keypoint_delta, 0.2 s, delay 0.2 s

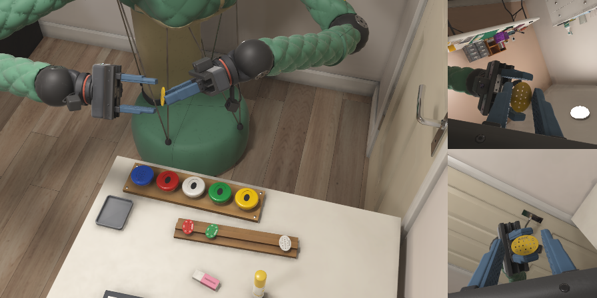R -145 775 764, 98 -4 -18, -7 78 -62, 50. L -109 788 772, -87 10 -48, 35 -56 -75, 27. Camera 1101, 1 78 63, 100 -1 0

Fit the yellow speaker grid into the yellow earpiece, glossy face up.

R461492493500499500500499499 L539506490485527525505532516
